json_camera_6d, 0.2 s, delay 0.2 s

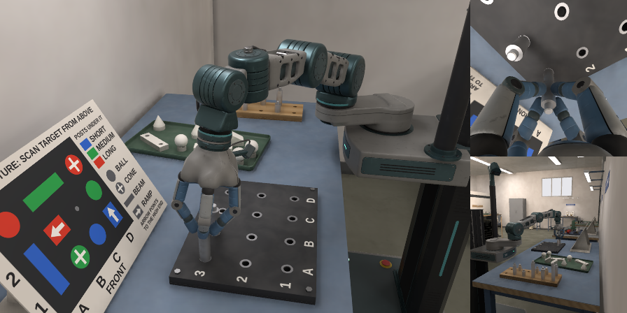R -58 130 757, -13 93 33, 1 34 -94, 17, tips 0 -18 157, 18 0 158, 0 18 157, -18 0 157. Base. Camera 571, 0 -88 -47
{"arm": {"position": [-0.058, 0.130, 0.757], "rotation": [0.992, 0.119, 0.049, 0.006, 0.338, -0.941], "gripper": 0.017, "thumb": [0.000, -0.018, 0.157], "index": [0.018, 0.000, 0.158], "middle": [0.000, 0.018, 0.157], "ring": [-0.018, 0.000, 0.157]}, "base": [0.000, 0.000, 0.000]}

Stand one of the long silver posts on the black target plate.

{"arm": {"position": [-0.058, 0.130, 0.758], "rotation": [0.992, 0.119, 0.049, 0.005, 0.339, -0.941], "gripper": 0.030, "thumb": [0.000, -0.027, 0.158], "index": [0.026, 0.000, 0.158], "middle": [0.000, 0.026, 0.158], "ring": [-0.027, 0.000, 0.158]}, "base": [0.000, 0.000, 0.000]}
